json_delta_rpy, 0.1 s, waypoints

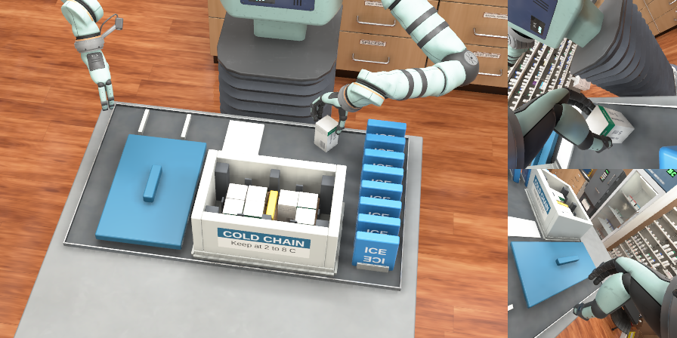R 454 -346 203, 0 0 -100, 90 43 0, 48, tips 13 9 104, 18 69 105, 3 69 105. L 341 163 78, 14 -11 -98, 61 79 0, 52, tips 12 -7 105, 18 -72 105, 3 -72 105. Base. Camera 1768 199 1579, -64 -10 -76, -15 99 0

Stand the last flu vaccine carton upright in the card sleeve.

{"right": {"position": {"x": -0.4, "y": -0.2, "z": -0.5}, "rotation": {"roll": -0.2, "pitch": 0.0, "yaw": 0.6}, "grip": 0.60, "thumb": {"thumb_x": -0.1, "thumb_y": 0.2, "thumb_z": 0.0}, "index": {"index_x": 0.0, "index_y": -0.2, "index_z": 0.0}, "middle": {"middle_x": 0.0, "middle_y": -0.2, "middle_z": 0.9}}, "left": {"position": {"x": 0.5, "y": -0.7, "z": 0.6}, "rotation": {"roll": 0.0, "pitch": 0.2, "yaw": 0.4}, "grip": 0.51, "thumb": {"thumb_x": 0.0, "thumb_y": -5.9, "thumb_z": 0.0}, "index": {"index_x": 0.0, "index_y": 7.0, "index_z": 0.0}, "middle": {"middle_x": 0.0, "middle_y": 7.0, "middle_z": 0.1}}, "base": {"forward": -0.1, "left": 0.2, "turn_left": 0.0}}
